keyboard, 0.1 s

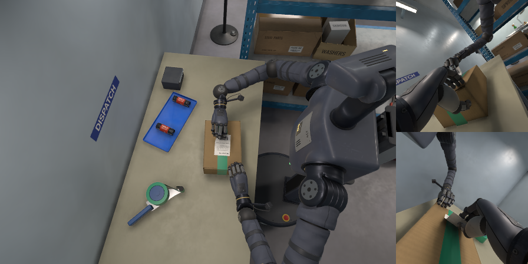R 55 1018 439, -2 77 -64, -4 -64 -77, 0, tips 15 44 122, 22 53 125, 1 52 125, -12 45 119, -27 51 110. L 124 1070 281, -9 70 71, 9 71 -70, 46, tips 15 -17 124, 21 -77 125, 4 -78 125, -12 -78 121, -28 -80 109. Base. Camera 1164, -6 91 42, 100 7 0

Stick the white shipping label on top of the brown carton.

R> a1 f4 w2 i1 L> x1
